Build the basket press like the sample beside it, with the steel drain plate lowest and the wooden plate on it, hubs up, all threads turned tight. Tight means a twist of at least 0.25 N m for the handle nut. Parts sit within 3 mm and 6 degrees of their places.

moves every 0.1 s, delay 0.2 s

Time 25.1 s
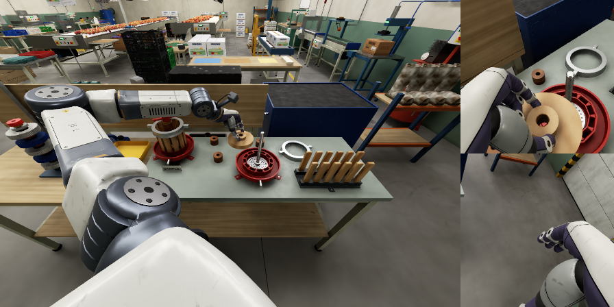C542 R651525219500600500577500564096t515488623i521606624m504606625r487607622l472604602e613538153 L514593388544588484467500406024t515482624i515429625m506455563r490458556l478458551e409547338 E550543

L545489518500496500500
L538502514500496500500
L524511508
L510511503
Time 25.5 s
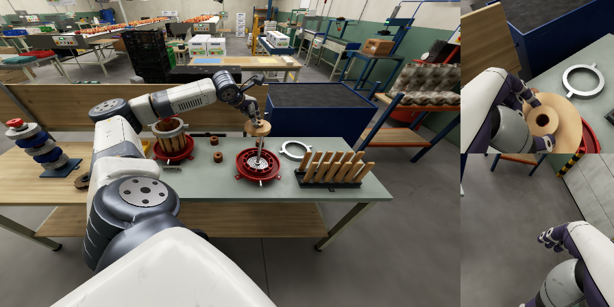C542 R651525219500600500577500564096t515488623i521606624m504606625r487607622l472604602e613538152 L532588395545588486472499404024t515482624i515429625m506455563r490458556l478458551e425561350 E550543

L502506500
hold
hold
hold
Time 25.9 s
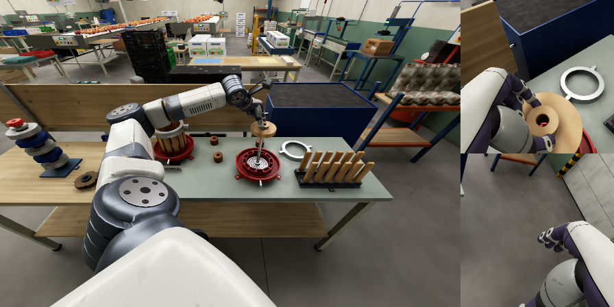C542 R651525219500600500577500564096t515488623i521606624m504606625r487607622l472604602e613538153 L535591397545588487473500404024t515482624i515429625m506455563r490458556l478458551e428563352 E550543

L500506501
L500513502
L500518502
L500521501
